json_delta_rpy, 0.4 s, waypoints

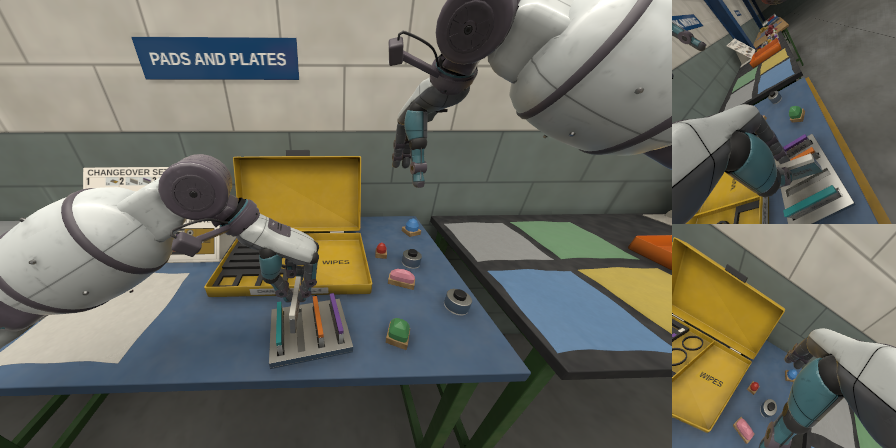R 738 -154 1173, 0 0 -100, 100 0 0, 119, tips 21 -14 152, 30 130 154, 6 130 155. L 578 79 971, 1 0 -100, -22 97 0, 0, tips 20 -46 153, 24 -69 155, 9 -56 78. Base. Camera 257 0 1302, 88 0 -48, 0 -100 0

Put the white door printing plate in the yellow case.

{"right": {"position": {"x": -0.1, "y": 0.0, "z": 0.1}}, "left": {"position": {"x": 98.0, "y": 57.8, "z": 1.2}, "rotation": {"roll": -0.7, "pitch": -0.6, "yaw": 26.5}, "thumb": {"thumb_x": 6.4, "thumb_y": -25.0, "thumb_z": -9.1}, "index": {"index_x": 4.9, "index_y": 24.9, "index_z": -10.9}, "middle": {"middle_x": 0.0, "middle_y": -0.1, "middle_z": 0.0}}}
